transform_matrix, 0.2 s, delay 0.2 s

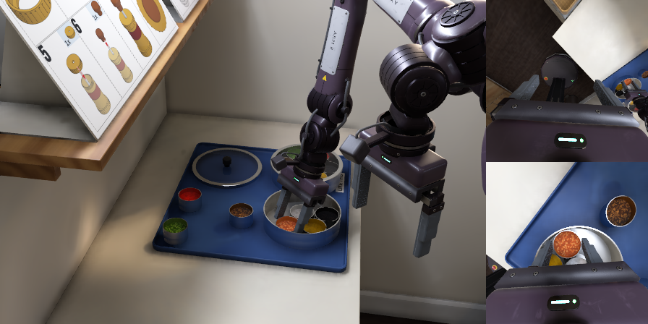R 218 -497 51, 34 2 -94, 8 -100 0, 58. L 369 -72 397, 0 0 -100, 0 -100 0, 110. Base. Camera 880 387 908, -44 -72 -54, -86 52 1
right matrix: 0.938 0.076 0.338 0.218 0.073 -0.997 0.023 -0.497 0.339 0.003 -0.941 0.051; gripper: 0.058
left matrix: 1.000 0.000 -0.002 0.369 0.000 -1.000 0.001 -0.072 -0.002 -0.001 -1.000 0.397; gripper: 0.110
base: 0.000 0.000 0.000

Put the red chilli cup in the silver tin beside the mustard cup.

right matrix: 0.938 0.077 0.338 0.232 0.073 -0.997 0.022 -0.520 0.339 0.004 -0.941 0.090; gripper: 0.068
left matrix: 1.000 0.000 -0.001 0.369 0.000 -1.000 0.000 -0.072 -0.001 0.000 -1.000 0.397
